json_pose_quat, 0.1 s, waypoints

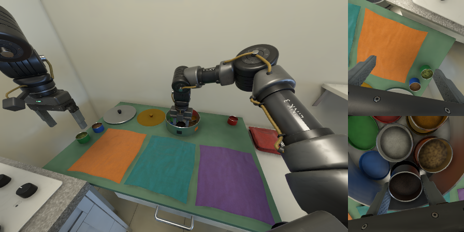R 597 -177 890, 1 0 -100, -46 -89 0, 56. L 531 271 1060, 0 0 -100, 33 94 0, 110. Base. Head -14 37. Camera 135 -21 1334, 77 -20 -61, -25 -97 0
{"right": {"position": [0.597, -0.177, 0.890], "rotation": [0.000, 0.972, -0.236, 0.003], "gripper": 0.056}, "left": {"position": [0.531, 0.271, 1.060], "rotation": [0.002, -0.170, -0.985, 0.002], "gripper": 0.110}, "base": [0.000, 0.000, 0.000], "head": [-0.248, 0.650]}

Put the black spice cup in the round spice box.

{"right": {"position": [0.597, -0.177, 0.886], "rotation": [0.001, 0.971, -0.240, 0.002], "gripper": 0.053}, "left": {"position": [0.531, 0.272, 1.060]}, "head": [-0.239, 0.646]}
